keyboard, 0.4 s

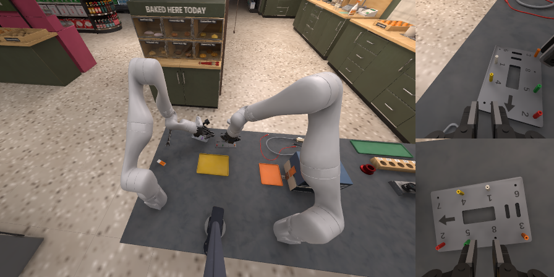R 140 740 571, -6 96 29, 98 10 -14, 17. L 24 754 640, 76 62 20, 27 -2 -96, 14. Camera 820, 0 78 62, 100 0 0

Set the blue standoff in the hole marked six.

R> d26 r12 s4 i11 q20 l1 L> a26 r6 w4 i1 q13 j3
